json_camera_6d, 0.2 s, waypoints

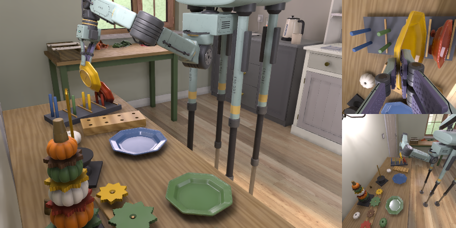R -366 -222 1229, -18 96 20, 67 -2 74, 5. Base. Camera 499, 0 -92 -38
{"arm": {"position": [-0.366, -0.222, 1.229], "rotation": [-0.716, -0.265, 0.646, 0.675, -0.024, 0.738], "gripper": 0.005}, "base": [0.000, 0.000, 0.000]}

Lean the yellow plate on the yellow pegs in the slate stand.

{"arm": {"position": [-0.362, -0.195, 1.243], "rotation": [-0.725, -0.270, 0.633, 0.663, -0.026, 0.748], "gripper": 0.001}, "base": [0.000, 0.000, 0.000]}
